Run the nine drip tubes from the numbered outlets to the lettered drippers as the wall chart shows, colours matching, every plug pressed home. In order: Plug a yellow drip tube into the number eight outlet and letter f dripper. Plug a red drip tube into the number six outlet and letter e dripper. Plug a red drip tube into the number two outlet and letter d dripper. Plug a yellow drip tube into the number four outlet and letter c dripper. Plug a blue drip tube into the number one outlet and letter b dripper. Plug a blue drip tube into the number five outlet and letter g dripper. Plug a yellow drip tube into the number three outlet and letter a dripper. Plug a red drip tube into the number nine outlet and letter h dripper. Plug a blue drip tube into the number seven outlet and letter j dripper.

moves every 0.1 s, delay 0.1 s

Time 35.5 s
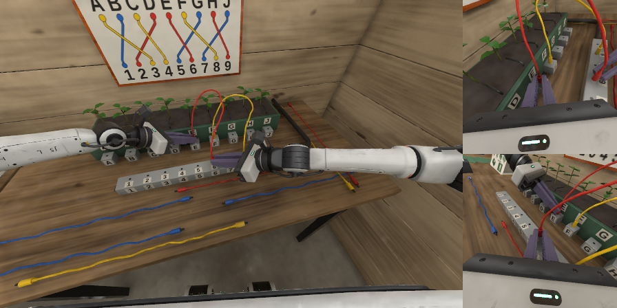C548 R485605337420547538543499590011e608554289 L463605365558557558570501429011e379541271

R501515500
R500510500
R500505500
R499504500
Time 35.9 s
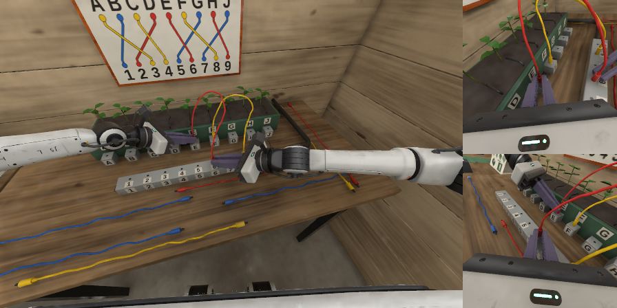C548 R485605337421548538543499590011e608554289 L463605365558556558570501429011e379541271

hold
hold
R499504500499500499512
L501506500499500501500
hold
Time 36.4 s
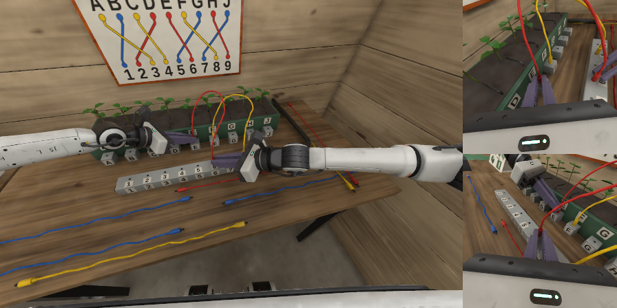C548 R485605337422549538543499590011e608553290 L463604365558557558570500429011e379540271

hold
hold
hold
R496500502
